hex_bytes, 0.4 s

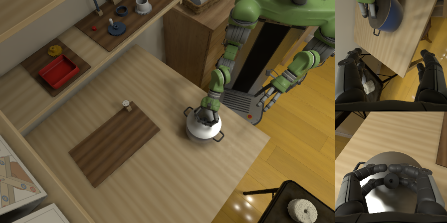R 144 948 354, -28 68 -68, -92 0 39, 1, tips 18 -14 127, 18 3 124, -18 21 131, -18 -20 131. L 424 881 443, -57 70 -42, 30 66 69, 126, tips 18 74 147, 18 -74 147, -18 -74 147, -18 74 147. Base. Camera 1079, -3 91 41, 100 4 0

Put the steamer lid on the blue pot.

7EB7F480C800800800AA580074884480094485280093F85E8006AD866800800800800800800000800800800800800800800800800800800800800800800
